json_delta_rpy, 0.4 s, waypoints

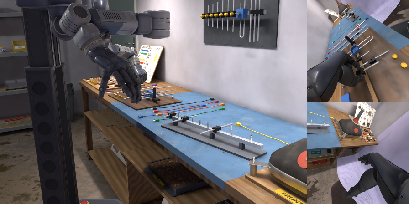R 291 -459 264, 0 0 -100, 94 -34 0, 96, tips 15 -12 123, 21 106 124, 4 106 125, -13 107 122, -28 104 102. L 191 634 70, 2 -4 -100, -55 84 -4, 6, tips 15 -30 124, 16 -59 125, 7 -44 66, -10 -40 59, -21 -40 53. Base. Camera 464 -1270 452, -9 97 -24, 100 9 -4

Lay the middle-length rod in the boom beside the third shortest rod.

{"right": {"position": {"x": 0.0, "y": -0.1, "z": -0.1}}, "left": {"position": {"x": 1.0, "y": -1.8, "z": 20.8}, "grip": 0.00, "thumb": {"thumb_x": 0.8, "thumb_y": -10.4, "thumb_z": -3.1}, "index": {"index_x": 1.6, "index_y": 10.5, "index_z": -3.5}, "middle": {"middle_x": 0.0, "middle_y": -1.1, "middle_z": -3.0}, "ring": {"ring_x": -1.0, "ring_y": -1.5, "ring_z": -2.9}, "little": {"little_x": 0.0, "little_y": -1.0, "little_z": -2.0}}, "base": {"forward": 0.0, "left": 0.1, "turn_left": 0.0}}
